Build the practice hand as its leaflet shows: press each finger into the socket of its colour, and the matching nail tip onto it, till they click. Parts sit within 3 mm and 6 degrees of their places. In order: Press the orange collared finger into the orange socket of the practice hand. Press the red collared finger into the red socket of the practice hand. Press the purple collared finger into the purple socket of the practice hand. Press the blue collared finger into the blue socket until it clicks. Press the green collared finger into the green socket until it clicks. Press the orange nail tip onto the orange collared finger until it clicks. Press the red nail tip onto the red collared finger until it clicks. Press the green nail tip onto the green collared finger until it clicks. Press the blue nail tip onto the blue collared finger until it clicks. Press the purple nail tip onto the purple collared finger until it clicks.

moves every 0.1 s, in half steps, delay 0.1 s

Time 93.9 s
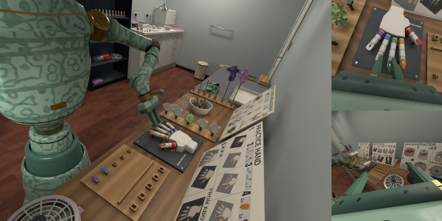C531 R401551297597520514515494401110e293568328 L511628422553580472452500412023e489557505

hold
hold
L498504500
L495486495
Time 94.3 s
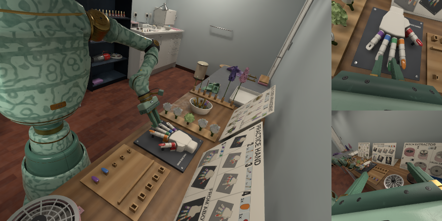C531 R400551297597520514515494401110e293568328 L511628422553580471452500412024e489558505

L481472469
L464466441
L453480420e528538425
L450494413500500502500
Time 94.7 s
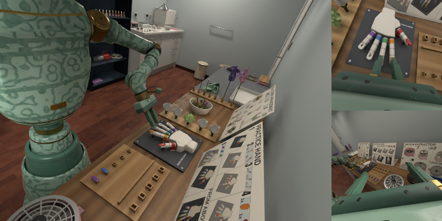C531 R401551297597520514515494401110e293568328 L506623414552581472452500412024e491560500

L449498409
L445500410
L445498410
L447498409
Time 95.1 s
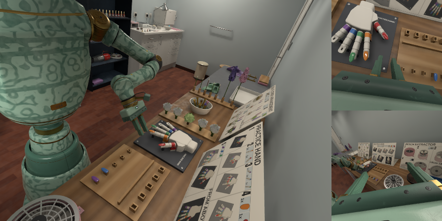C531 R401551297597520514515494401110e293568328 L494622394551581472452500412024e495571479

L447500409
L445500412
L445498412
L445498410
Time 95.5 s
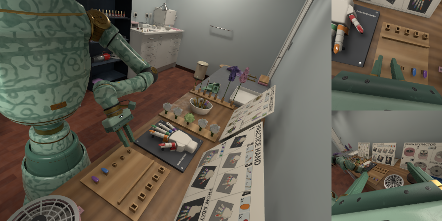C531 R401551297597520514515494401110e293568328 L483622375552581472452501412024e491579456

L445500410
L448504417
L462518437
L478530463
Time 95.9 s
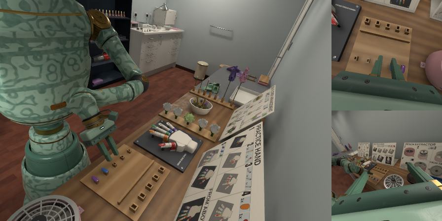C531 R401551296597520514515494401110e293568328 L472623357552581473452501412024e483583435

L490528485
L496518499
L500510502
L502506502
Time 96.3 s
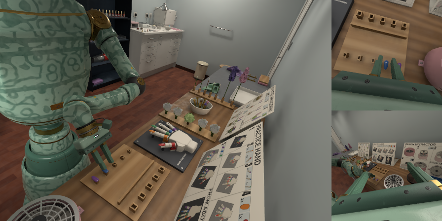C531 R401551297597520514515494401110e293568328 L470628353552581472452501412024e479584430

hold
hold
hold
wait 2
L497514496
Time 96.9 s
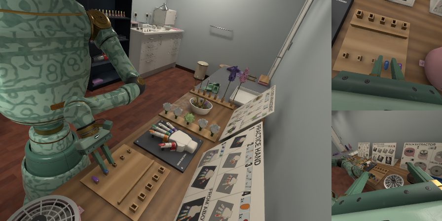C531 R401551297597520514515494401110e293568328 L470629353552581472452500412024e479585431

L497528492
L497528494
L498518498
L498510500
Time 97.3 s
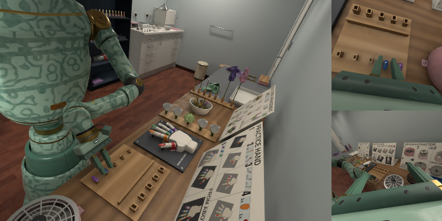C531 R401551296597520514515494401110e293568329 L470634352552581472452501412024e478585430

hold
hold
L500500502
hold
hold
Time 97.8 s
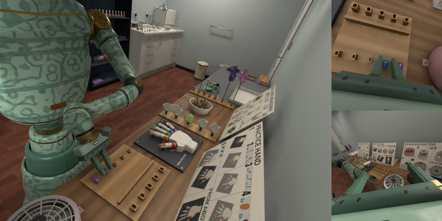C531 R401551297597520514515494401110e293568328 L469635352552581472452500412024e478586430

hold
L500500500
hold
L500500502
L500500502
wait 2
L500500500500500500476
hold
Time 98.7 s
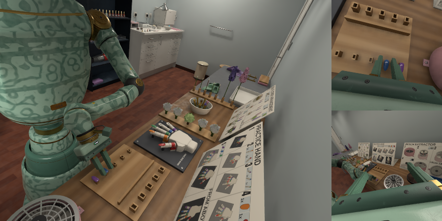C531 R401551297597520514515494401110e293568328 L470635353552581472452500412019e478586430

hold
hold
L500492500
L500480502
L501464504
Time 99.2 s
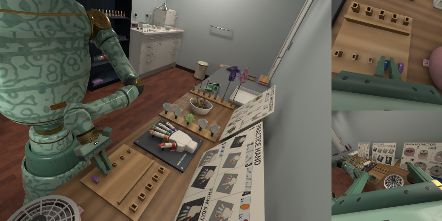C531 R401551297597520514515494401110e293568328 L470634352552581472452500412013e478586430

L506446509e516486501
L519446527500500500500
L537462555500502500500
L551480577500506500500
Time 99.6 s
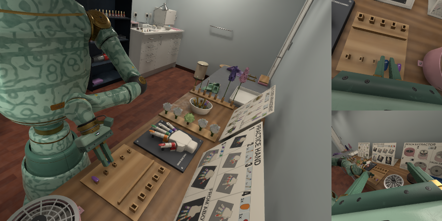C531 R401551296597520514515494401110e293568328 L471625355551581472452500413013e481583432

L557490588500506500500
L559496592500506500500
L559500592502508500500
L559500592502508500500
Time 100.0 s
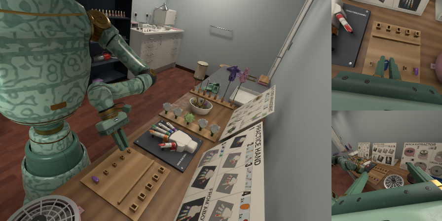C531 R401551297597520514515494401110e293568328 L482622373550581469448499415013e491579452

L559498590500506500500
L557498590500506498500
L557498592500508498500
L557498592502508500500
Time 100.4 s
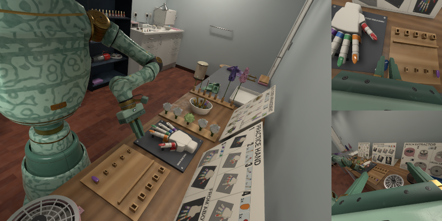C531 R401551297597520514515494401110e293568328 L496622394548581466443500418013e495567483

L557498592502506502500
L557498590500506500500
L557500590500508500500
L549504581500508500500
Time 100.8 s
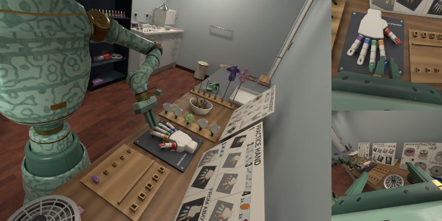C531 R401551297597520514515494401110e293568328 L507622411547581464439500421013e492558500

L538510563
L524514539500502500500
L511516517
L503512504
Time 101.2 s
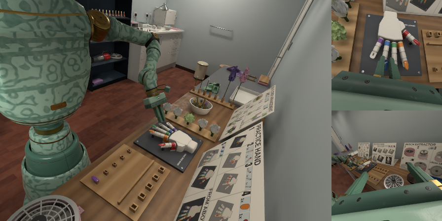C531 R401551297597520514515494401110e293568328 L516624425545581462436500423013e486550511

L498508500
hold
L500500500
hold
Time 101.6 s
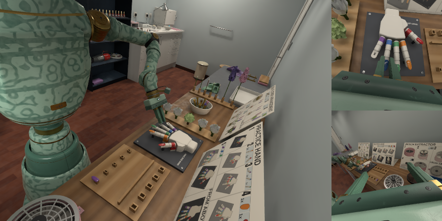C531 R401551297597520514515494401110e293568328 L516626425545581462436500423013e486550511

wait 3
L500502500
L500506500
L500508500
L500506500
L500506500
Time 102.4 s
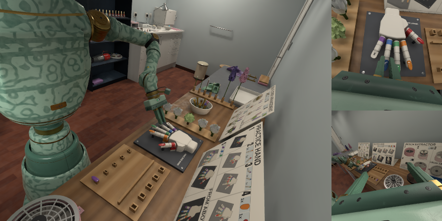C531 R401551297597520514515494401110e293568328 L516627425545581462436500423013e486551510

L500508500
L500510500
L498512500
L498516500
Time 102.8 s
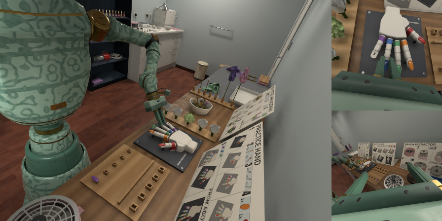C531 R401551297597520514515494401110e293568328 L516628425546581462436500423013e486551510

L498520500
L500518500
L500510500
L500506500
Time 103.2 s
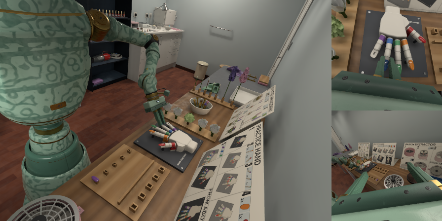C531 R401551297597520514515494401110e293568328 L516629425546580462436500423013e486552510

L500502500
hold
hold
L500502500500500500511
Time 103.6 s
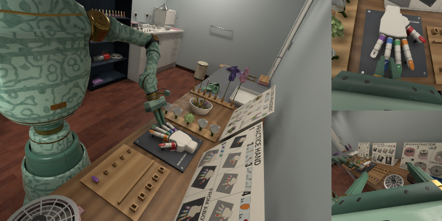C531 R401551297597520514515494401110e293568328 L516629425545581462436500423013e487552510

hold
L500500500
L500490500
L500482502
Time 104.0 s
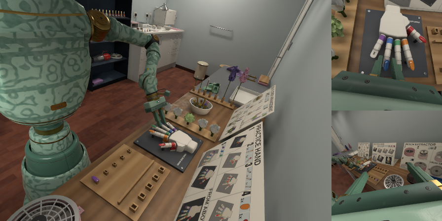C531 R401551297597520514515494401110e293568328 L516629425545581462436500423024e487552510

L503484506
L508490511
L512496512
L512500512
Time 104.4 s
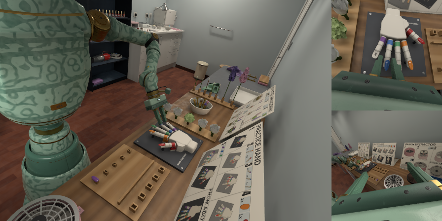C531 R401551297597520514515494401110e293568328 L517626426545581462436500423024e486549512

L505506507
L501514504
L498522502
L498530502
